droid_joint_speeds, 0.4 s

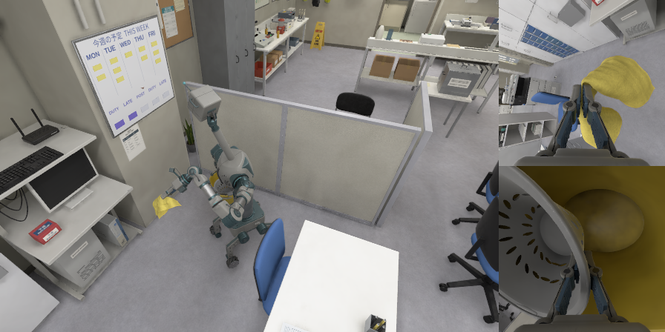R joints -15 3 66 84 -141 93 -72, -14 -492 335, 0 34 -94, -1 -94 -34, 6. L joints 134 50 -66 110 70 -91 -7, 590 219 1130, 86 -6 -50, -47 -46 -75, 2. Torso joints 123. Base. Camera 628 1298 2197, -35 -66 -66, -88 47 -1

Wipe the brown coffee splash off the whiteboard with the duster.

[0.00, 0.00, 0.00, 0.00, 0.00, 0.00, 0.00, 1.00, 0.00, 0.00, 0.00, 0.00, 0.00, 0.00, 0.00, 1.00, 0.000, 0.048, 0.034, -0.499]
